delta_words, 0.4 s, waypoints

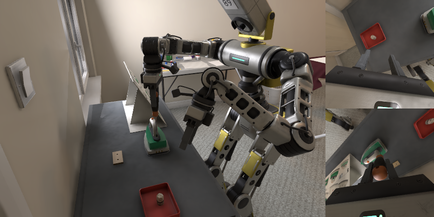R -44 331 759, 0 100 0, -20 0 -98, 32. L 56 381 548, -37 91 -18, 36 32 88, 54. Base. Camera 574, -2 43 90, 100 4 0

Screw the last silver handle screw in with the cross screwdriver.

R left 1 down 1 near 2 cw 51 close 32 L right 0 B500500500
